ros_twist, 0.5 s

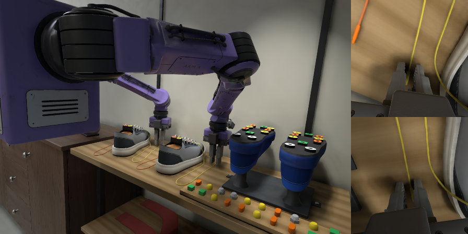R 595 -209 821, 0 0 -100, -6 100 0, 16. L 607 99 821, 0 0 -100, -39 92 0, 16. Base. Camera -131 -578 1124, 77 61 -17, 63 -78 5

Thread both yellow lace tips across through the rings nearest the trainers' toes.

right_twist: {linear: {x: -0.002, y: 0.001, z: -0.012}, angular: {x: 0.00, y: 0.00, z: 0.00}}
right_gripper: {position: 0.000}
left_twist: {linear: {x: -0.001, y: -0.001, z: -0.013}, angular: {x: 0.00, y: 0.00, z: 0.00}}
left_gripper: {position: 0.000}
cmd_vel: {linear: {x: 0.000, y: 0.000}, angular: {z: 0.000}}
